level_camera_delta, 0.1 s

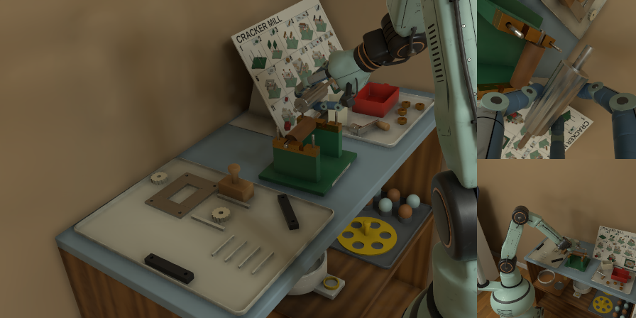R 116 506 1085, -65 64 42, -53 -77 35, 46, tips 0 -26 148, 27 19 147, -28 18 147. Base. Camera 713, -5 52 86, 100 9 0

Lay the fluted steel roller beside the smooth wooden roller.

R507538513504500504485t500535480i489476492m512476491 B500500500
